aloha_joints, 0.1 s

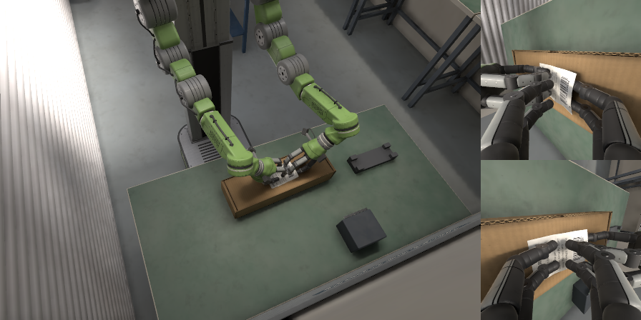R joints -9 26 46 21 73 -106 -49, 624 47 955, -1 64 -77, -3 77 64, 11, tips 19 -12 145, 18 15 147, -18 15 147, -18 -10 145. L joints 8 26 37 38 87 -126 -43, 629 105 966, 3 -66 -75, -2 75 -66, 26, tips 18 23 146, 18 -19 147, -18 -20 147, -18 22 147. Torso joints 748. Base. Camera 1005 -302 1936, -43 22 -88, 37 93 4
[0.136, 0.445, 0.647, 0.656, 1.517, -2.205, -0.752, 0.21, 0.018, 0.023, 0.146, 0.018, -0.019, 0.147, -0.018, -0.020, 0.147, -0.018, 0.022, 0.147, -0.156, 0.455, 0.809, 0.369, 1.270, -1.855, -0.850, 0.09, 0.019, -0.012, 0.145, 0.018, 0.015, 0.147, -0.018, 0.015, 0.147, -0.018, -0.010, 0.145, 0.748, 0.000, 0.000, 0.000]

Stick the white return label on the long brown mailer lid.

[0.136, 0.453, 0.655, 0.653, 1.494, -2.224, -0.738, 0.26, 0.019, 0.029, 0.146, 0.018, -0.020, 0.147, -0.018, -0.021, 0.147, -0.018, 0.027, 0.146, -0.153, 0.460, 0.792, 0.363, 1.271, -1.849, -0.860, 0.15, 0.018, -0.020, 0.148, 0.018, 0.015, 0.147, -0.018, 0.015, 0.147, -0.018, -0.022, 0.148, 0.748, 0.000, 0.000, 0.000]
